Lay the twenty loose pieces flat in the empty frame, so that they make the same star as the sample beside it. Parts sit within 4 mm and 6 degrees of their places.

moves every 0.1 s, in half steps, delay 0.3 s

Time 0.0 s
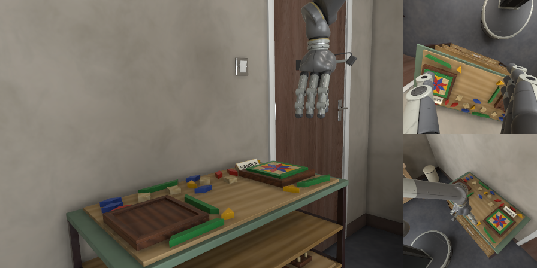C509 R589518477500600500443500417152t500408676i530590678m500590678r470590678e607409388

hold
B500500498
B500500491
B500500482
B500500473
R503500499 B500500465
B500500456
R502500501 B500500449
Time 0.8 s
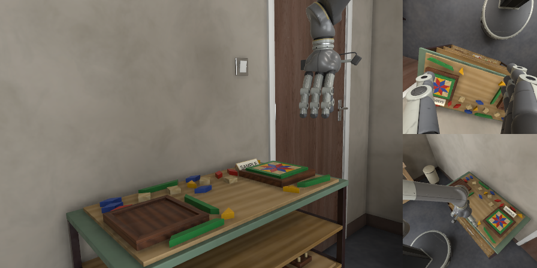C509 R594518477500600500440500420152t500408676i530590678m500590678r470590678e609409388

R502500501 B500500443
B500500437
B500500432
B500500428
B500500425
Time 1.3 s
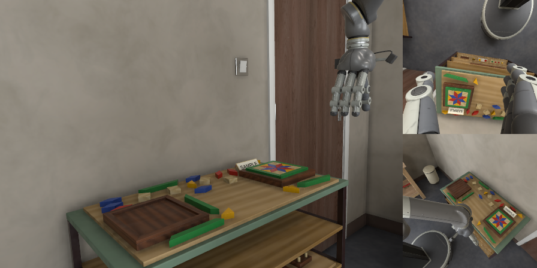C509 R623518479500600500426500432152t500408676i530590678m500590678r470590678e619410388

R501500498 B500500422
B500500420
B500500420
R500498500 B500500420
B500500422
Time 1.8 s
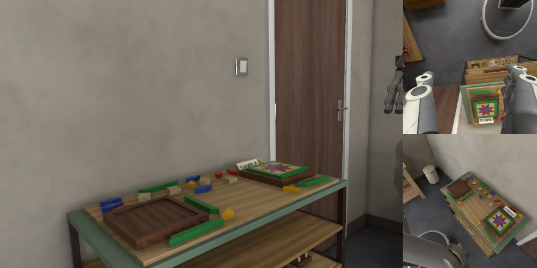C509 R666518471500600500410500456152t500408676i530590678m500590678r470590678e636410385

B500500424
R500500500 B500500428
B500500433
B500500438
B500500443
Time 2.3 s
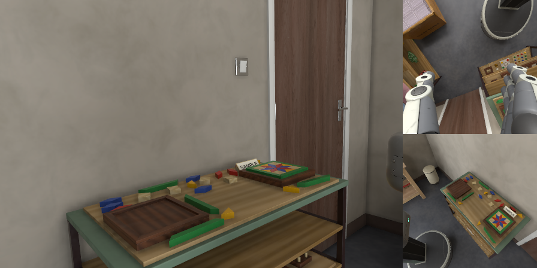C509 R706518449500600500401500485152t500408676i530590678m500590678r470590678e652409376

R499500502 B500500450
B500500458
B500500466
R497500501 B500500474
B500500482
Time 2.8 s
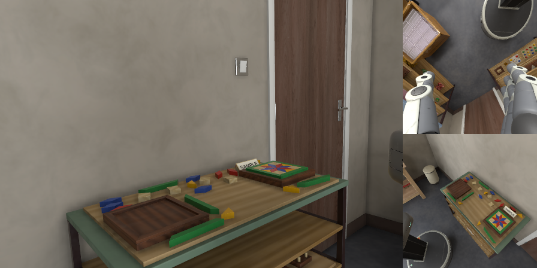C509 R730518427500600500400500507152t500408676i530590678m500590678r470590678e662410367

R498500503 B500500491
B503500501
B512500513
R499500502 B524501525
B535501537
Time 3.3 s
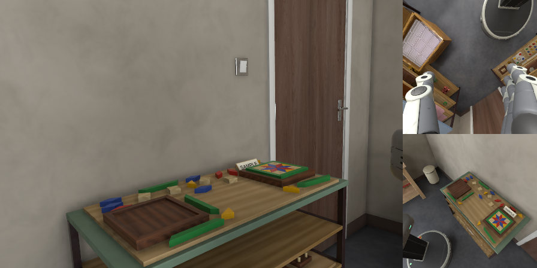C509 R737518419500600500401500514152t500408676i530590678m500590678r470590678e665410363

B544502546
R499500502 B552503555
R498500503 B558503561
R497500505 B562504563
B564504566
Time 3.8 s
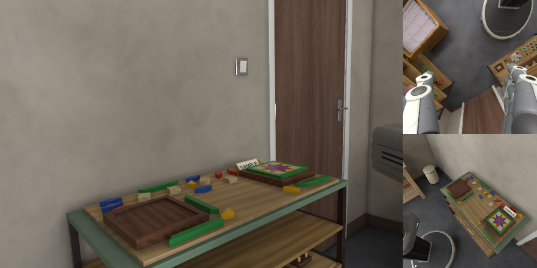C509 R726518451500600500400500501152t500408676i530590678m500590678r470590678e663409383

B564504565
B561504562
B556503557
B549502549
B540502541
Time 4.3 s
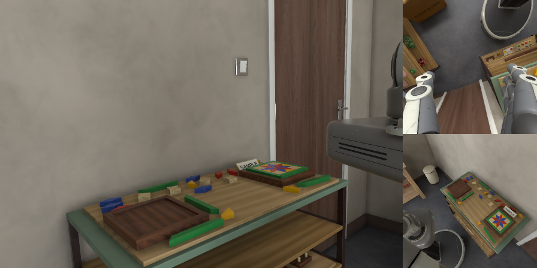C509 R692518510500600500403500476152t500408676i530590678m500590678r470590678e648410427

R502498497 B529501532
B518501519
B508501508
R505500496
R502500497
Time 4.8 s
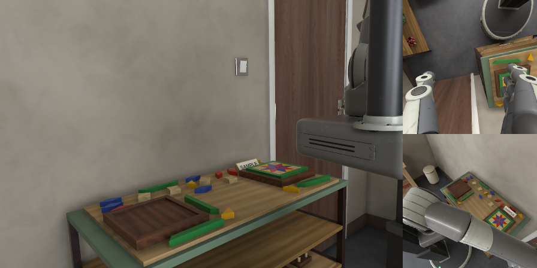C509 R663518542500600500408500461152t500408676i530590678m500590678r470590678e631410456

hold
hold
hold
hold
R490510496500510500500t500504500i500496500m500496500r500496500 B500500500
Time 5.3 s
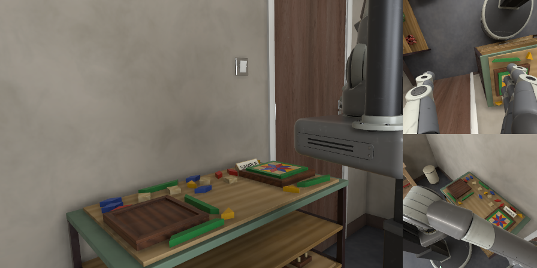C509 R662518543500600500408500460152t500408676i530590678m500590678r470590678e630409458

R479520492500522500500t500512500i500488500m500488500r500488500
R475524491500538500500
R475524491500554500500t500510499i500490499m500490499r500490499
R473528490500566500500t500508499i500490499m500490499r500490499
R470532491500574500500t500507500i500489500m500489500r500489500
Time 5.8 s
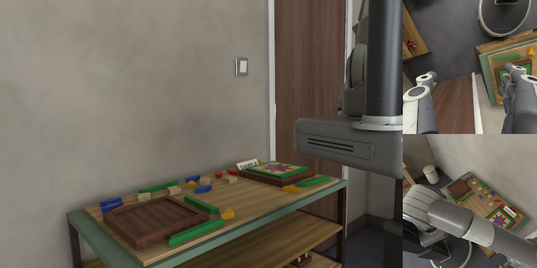C509 R659521542500600500404500472143t500415677i530581679m500581679r470581679e629409458

R469532490500578500500t500506500i500488500m500488500r500488500
R468532487500580500500t500507500i500487500m500487500r500487500
R468532487500580500500t500507499i500488500m500488500r500488500
R470532488500578500500t500508499i500488500m500488500r500488500
R469532490500580500500t500509500i500488500m500488500r500488500
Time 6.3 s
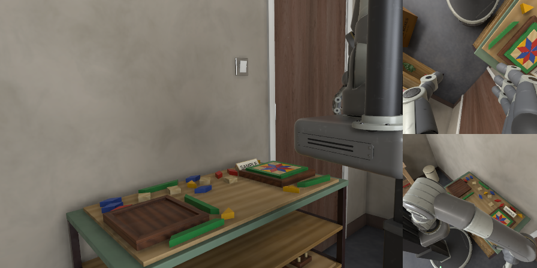C509 R651529539500600500408500539115t500427676i530565678m500565678r470565678e624408460

R467532489500580500500t500510500i500488500m500488500r500488500
R468532487500578500500t500511500i500488500m500488500r500488500
R470532488500578500500t500511500i500488500m500488500r500488500
R469534490500580500500t500511500i500488500m500488500r500488500
R469534490500580500500t500511500i500488500m500488500r500488500
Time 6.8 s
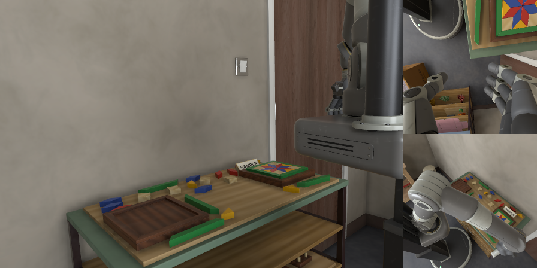C509 R642538536500600500461500592084t500438676i530546678m500546678r470546678e617408462

R468532487500580500500t500512500i500488500m500488500r500488500
R470530488500578500500t500512500i500495500m500495500r500495500
R467532489500578500500t500512500i500495500m500495500r500495500
R467532489501580498500t500512500i500497500m500497500r500497500
R470532488501580498500t500512500
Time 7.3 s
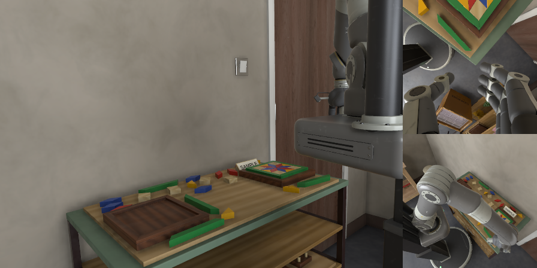C509 R634547533500600499536501593051t500454676i530529678m500529678r470529678e610409466

R470532488502580501500t500503500i500498500m500498500r500498500
R469532490502580501500t500511496i500493498m500493498r500493498
R469532490500580500500t500502500i500499500m500499500r500499500
R467532489500578500500t500510498i500496499m500496499r500496499
R470532488500578500500t500500501i500503501m500503501r500503501
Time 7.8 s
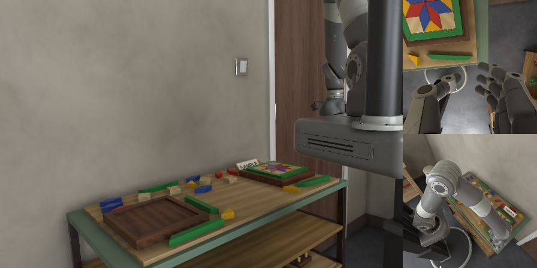C509 R625557530500600500591500542033t500468676i530525678m500525678r470525678e601412471

R470532488500580500500t500502500i500500501m500500501r500501500
R469532490500580500500t500498501i500503501m500503501r500503501
R469532490500578500500t500499501
R470532488500576500500e463520515
R473530490500568500500e467518512
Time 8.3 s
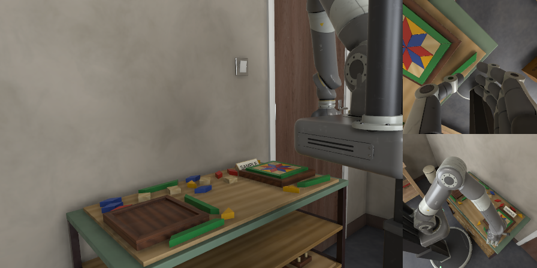C509 R616566527500600500594500467025t500474675i530523678m500523678r470523678e590416476

R477526491500556500500e468518511
R477522491500538500500e474514508
R479518492501522498500e482510506
R489510495500510500500e491506504
R497504498e497502501
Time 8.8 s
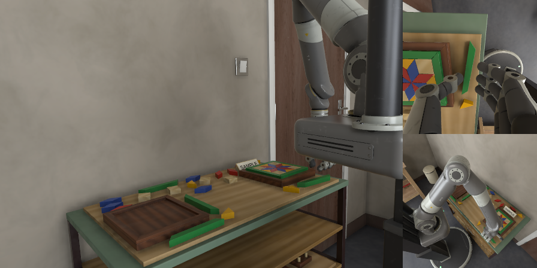C509 R609574524500600500556500417028t500473676i530525678m500525678r470524678e580421480

R500500500500500500500
hold
hold
hold
R499516502
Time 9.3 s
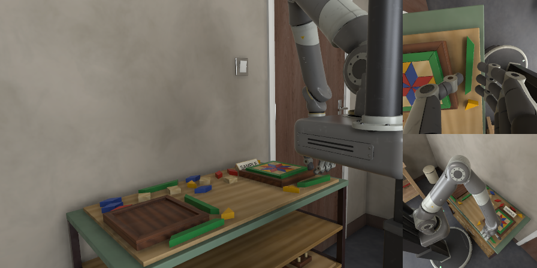C509 R606576524500600500550500413028t500473676i530525678m500525678r470524678e577423480

R499532502
R501540503
R502540501
R500534500502502501500
R500524500
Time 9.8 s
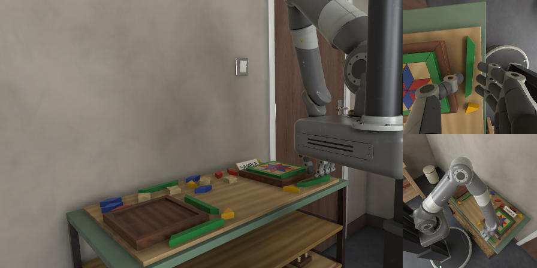C509 R606580524500600500550500413028t500473676i530525678m500525678r470524678e577425483

R500512500
hold
hold
hold
hold
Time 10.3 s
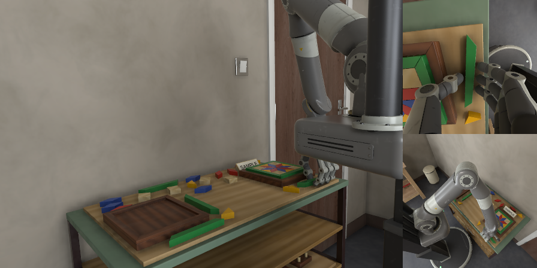C509 R606587524500600500549500413028t500473676i530524678m500525678r470524678e579430488

Rt500508500i500495500m500495500r500495500
Rt500511500
Rt500505500i500494500m500494500r500495500
Rt500505500i500494500m500494500r500495500
Rt500501500i500498500m500498500r500494500
Rt500503499i500499499m500499499r500499499
Rt500506498i500498499m500498499r500499499
hold
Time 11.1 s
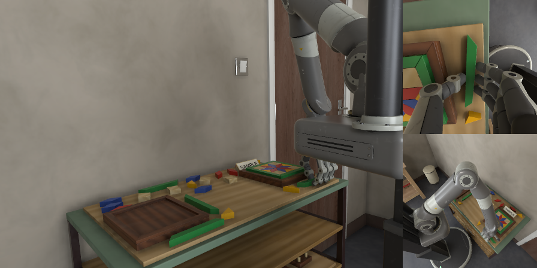C509 R606587524500600500549500413017t500479676i530519679m500520679r470520678e580430488

Rt500507498i500497499m500497499r500497499
hold
hold
hold
R501492498
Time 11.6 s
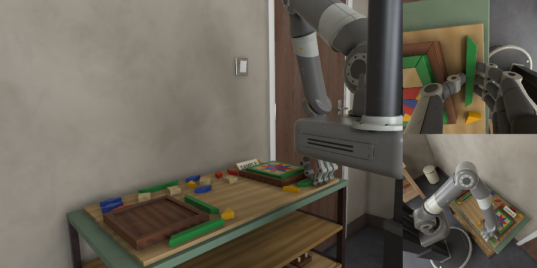C509 R606587524500600500550501413016t500480676i530519678m500519678r470519678e580430488

R500476500
R497454501
R493438496
R476444485500486500500
R450466474498464499500
R434486466498446499500
R429496463500438500500
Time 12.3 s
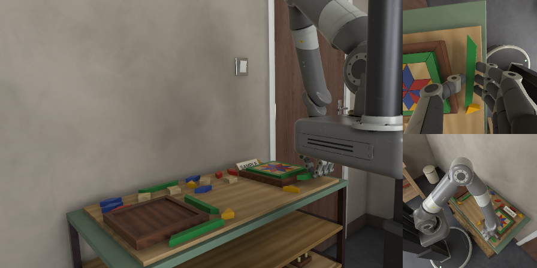C509 R606578524500600501550501413015t500480676i530519678m500519678r470519678e577424482

R430498461500438500500
R430500461500438500500
R427500462499436502500
R430500461497436501500
R432500462500438500500
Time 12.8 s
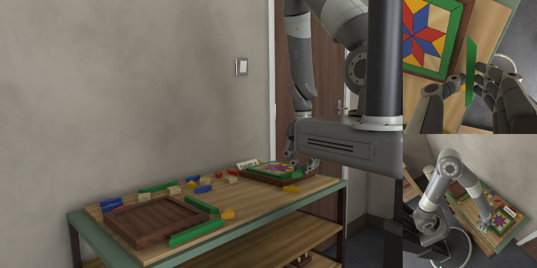C509 R589573515500600500584500446015t500480676i530519678m500519678r470519678e573416471

R430500461499438502500
R429498463499438502500
R430500461500438500500
R430500461500438500500
R430500461499438502500
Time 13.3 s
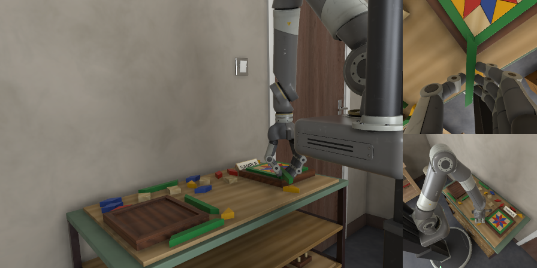C509 R569573504500600500600500505015t500480676i530519678m500519678r470519678e569414464

R432500462499438502500
R432500462499438502500
R431506464500442500500
R433518463500452500500
R449536473499468502500
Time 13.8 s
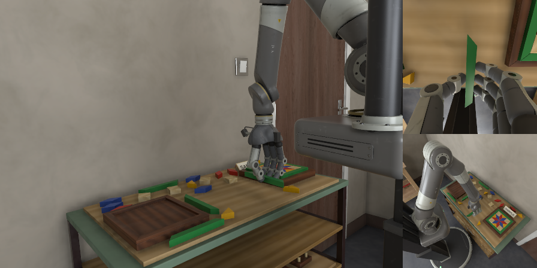C509 R550573493500600500579500562015t500480676i530519678m500519678r470519678e563413458

R477552488499486502500
R498554499
R503542502
R500524500
hold
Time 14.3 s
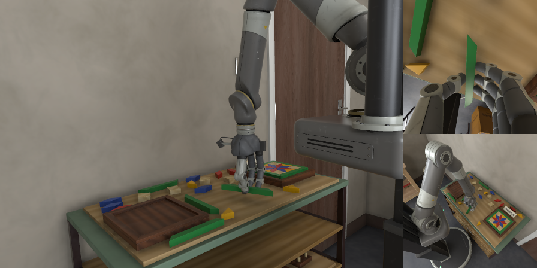C509 R535581485500600500550500587015t500480676i530519678m500519678r470519678e554419459

R502502501
hold
hold
hold
Rt500503499i500499500m500498500r500498500
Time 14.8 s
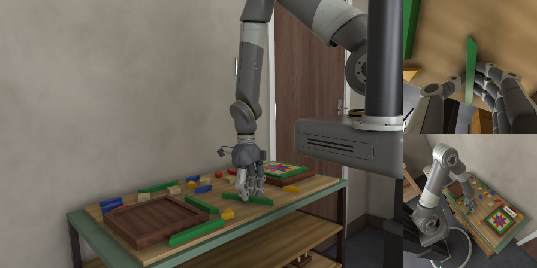C509 R535587486500600500550501586015t500480676i530519678m500519678r470519678e551423464

R501500498501498498500t500499500i500499500m500499500r500499500
Rt500498500i500502500m500502500r500502500
R500500500500500500500t500497500i500503500m500503500r500503500
Rt500496500i500504500m500504500r500504500
Rt500491500i500508500m500508500r500508500
Rt500490500i500508500m500508500r500508500
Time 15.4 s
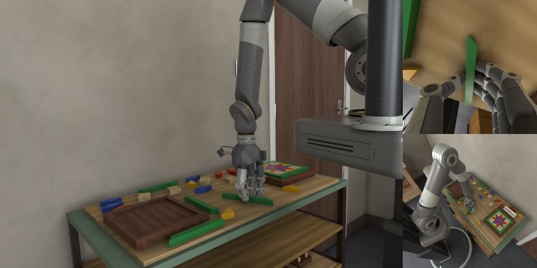C509 R535587486500600500550500587017t500479676i530520679m500520679r470520679e551423463

hold
Rt500496500
hold
hold
hold
